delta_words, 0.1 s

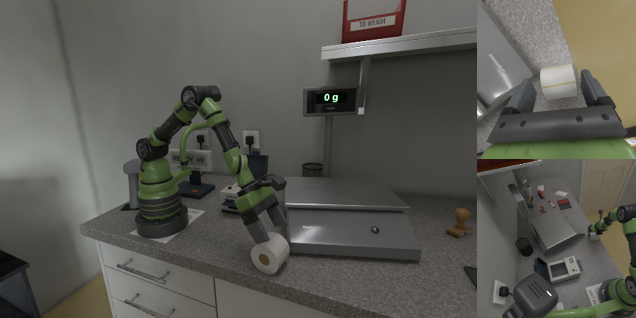R 63 314 513, 42 85 -32, -61 0 -79, 78. Camera 419, -1 25 97, 100 5 0

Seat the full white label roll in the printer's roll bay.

R right 4 down 20 near 4 tipaway 0
